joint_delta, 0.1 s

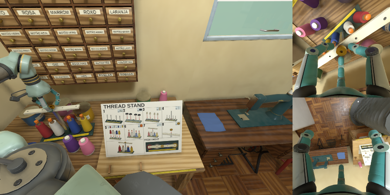R joints 154 56 -114 102 -110 149 76, 336 -337 1405, 0 0 -100, 0 100 0, 142, tips 0 -82 147, 71 41 147, -71 41 147. L joints 81 109 -84 81 -120 107 62, 186 725 1088, -1 -1 -100, -56 83 -1, 42, tips 0 29 147, 25 -14 147, -25 -15 147. Torso joints 491. Base. Camera 93 50 1536, 63 43 -65, 57 -82 0

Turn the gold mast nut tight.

Rm500500500 L554498474495467534820501t500500500i501500500m500500500
